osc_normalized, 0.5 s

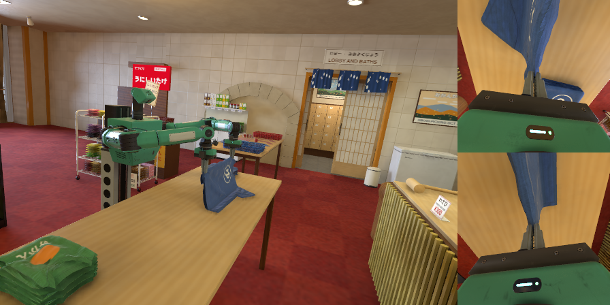R 698 -226 213, 3 0 -100, 100 -1 3, 4. L 696 218 213, 3 0 -100, -100 1 -3, 4. Base. Camera 1246 -1415 593, -33 92 -20, 93 35 10

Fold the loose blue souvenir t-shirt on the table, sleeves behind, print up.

[-0.284, 0.001, -0.175, -0.002, -0.207, -0.002, 0.99, -0.282, 0.007, -0.179, 0.001, -0.207, 0.002, 0.97, 0.000, 0.000, 0.000]
